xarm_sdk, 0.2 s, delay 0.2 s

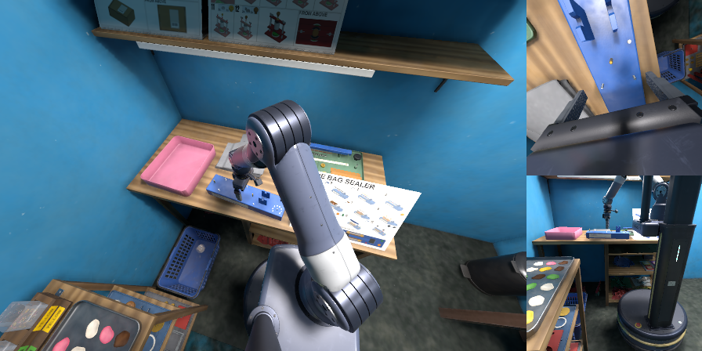R 390 354 886, 1 0 -100, -99 13 -1, 110. Base. Head 14 56. Camera 10 172 1603, 54 13 -83, 24 -97 0
arm.set_servo_cartesian([389.8, 353.5, 886.2, -179.6, 0.3, -97.5])
arm.set_gripper_position(850)
base.move(0.0, 0.0, 0.0)
head.move(14.1, 56.0)

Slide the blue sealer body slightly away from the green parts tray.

arm.set_servo_cartesian([381.8, 347.1, 848.8, -179.7, 0.3, -97.5])
